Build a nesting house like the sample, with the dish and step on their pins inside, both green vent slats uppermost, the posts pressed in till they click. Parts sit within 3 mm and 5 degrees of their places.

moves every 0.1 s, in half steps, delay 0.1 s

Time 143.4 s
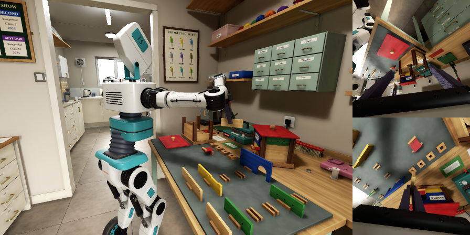C511 R580555484527595486549500587008e542515423 L469537605566568469542500591128e352493606

R449484623501472502500e536482585
R448482621501472502500e532480593
R448482621501474502500e524466595
R449484623500474500500e513442592
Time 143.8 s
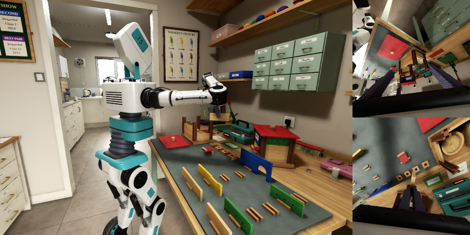C511 R569551510528596491530500595008e550511443 L469537605566568469542500591128e352493606

R451486622502474499500e503436591
R451490622503472501500e497452593
R448494621503472501500e492470600
R449498623503474501500
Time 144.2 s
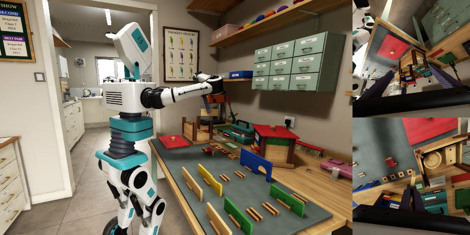C511 R558548537529596496510501599008e551499464 L469537605566568469542500591128e352492606

R449502623501474502500
R449502623502472499500
R449504623502472499500
R449506623503472501500
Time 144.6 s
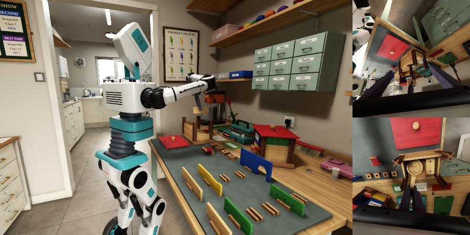C511 R547548563529596502491501600008e546496487 L469537605566568469542500591128e352493606

R450512620503474501500
R453522614502474499500
R459530601502478499500
R474540566504486500500
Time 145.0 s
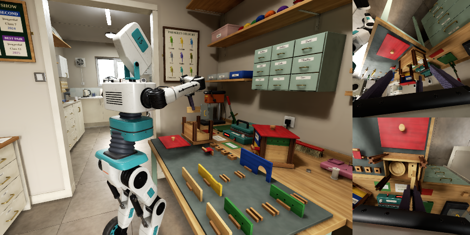C511 R536552588528596507472501596008e535497509 L469537605566568469542500591128e352493606

R489544532504492500500
R497528511
R501510502
hold
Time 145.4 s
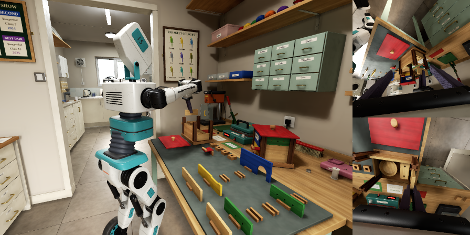C511 R533559595528595510467500594008e531501515 L470537605566568469542500591128e352493606

hold
R500500500
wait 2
R500502500
R500504500497500499500
R500506500
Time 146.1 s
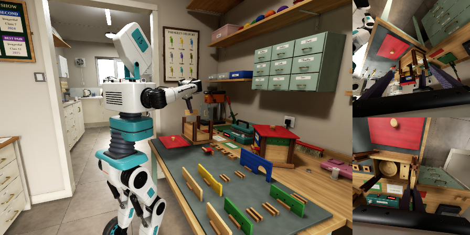C511 R533559595528596510467499594008e531501515 L469537605566568469542500591128e352493606

R500508500
R503510501
R502512499
R500512500
